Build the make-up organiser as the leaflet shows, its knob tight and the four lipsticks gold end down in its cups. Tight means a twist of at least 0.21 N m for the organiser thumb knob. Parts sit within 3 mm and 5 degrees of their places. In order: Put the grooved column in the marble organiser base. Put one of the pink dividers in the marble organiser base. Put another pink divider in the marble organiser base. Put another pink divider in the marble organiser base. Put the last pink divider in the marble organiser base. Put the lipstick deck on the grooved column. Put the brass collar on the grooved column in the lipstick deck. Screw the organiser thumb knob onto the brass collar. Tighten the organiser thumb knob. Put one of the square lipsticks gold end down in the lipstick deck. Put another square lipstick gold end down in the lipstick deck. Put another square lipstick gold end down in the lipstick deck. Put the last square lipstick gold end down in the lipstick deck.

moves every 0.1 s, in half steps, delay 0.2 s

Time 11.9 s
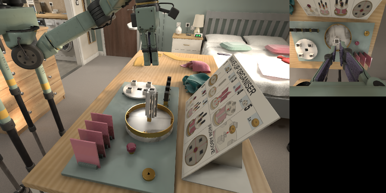C532 R507544377514599498482501402014e454520448

R492478506495498466500
R492514506495498466500e490522554
R494540504494500468500e504550556
R497556503494500468500e500548555
R497566503494498468500e493538551
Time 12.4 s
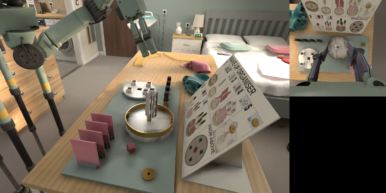C532 R505538379545589493483501401057e448516459

R497574501494498468500
R499576502493500470500
R499576502495500473500
R498562499497500478500
R499544497497500484500
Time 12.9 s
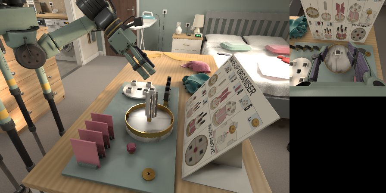C532 R505557379569572489485500401057e447527472

R498522499
hold
R500500500500500500500
hold
hold
R506516500
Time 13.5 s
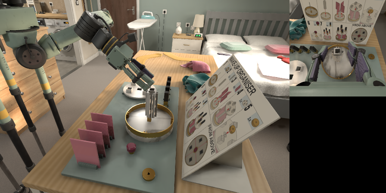C532 R504564379575565488485500401057e447531476

R513534500
R518552498
R518558498500500500496
R513554498
R509548499
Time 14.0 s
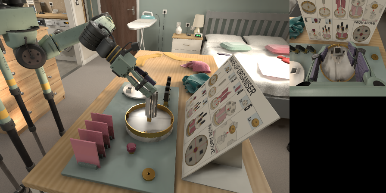C532 R507573379575565488485500401057e448535475

R506542500
R504532499
R503516499
R500506500
hold
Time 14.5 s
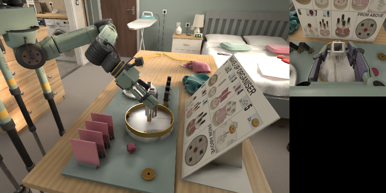C532 R510584378575565488485500401053e450541475

hold
R500500500500500500460
R500500500500500500460
R500500500500500500460
R500500500500500500460
R500500500500500500490
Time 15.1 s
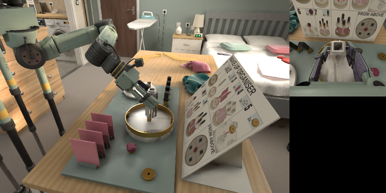C532 R510584378575565488485500401044e450542475

R500500500500500500490
R500498500502500501490
R498496499
R497492497500504500500
R494494494
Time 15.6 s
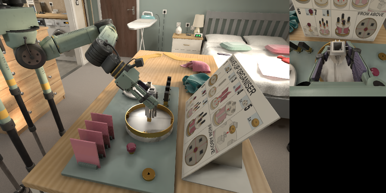C532 R509584378575565489485500401043e450542475

R494498494500506500500
R495500496
hold
hold
hold
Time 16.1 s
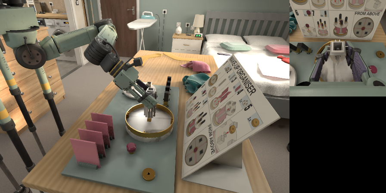C532 R508583377575565486481500402043e450541475

R498502499
R498506499
R498510499
R500510500499502497500
R500510500
R500512500500500500500
R500510500
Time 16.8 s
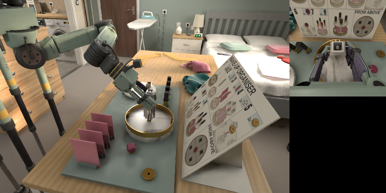C532 R508585377575564485481500402043e450542476

R500510500
R500512500
R500512500
R500510500
R498508499
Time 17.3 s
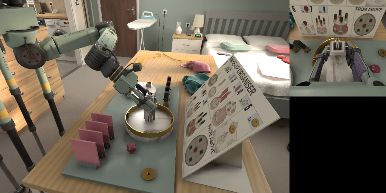C532 R508588377575564485481500402043e450544476

R498506499
R500504500
hold
hold
R500500500
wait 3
R500500500500500500511
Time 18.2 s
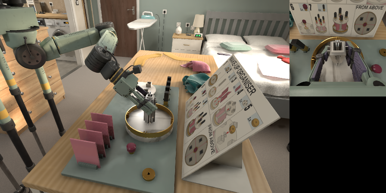C532 R508590377575564485481500402043e451545476

hold
hold
hold
R500498500
R500482500
R500462500
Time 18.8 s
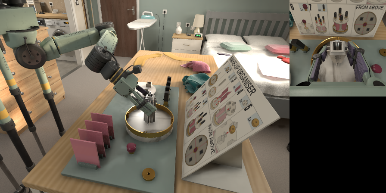C532 R508590377575564485481500402054e451545476

R500440500
R500422500
R496408499
R493400495
R482398490499500502500
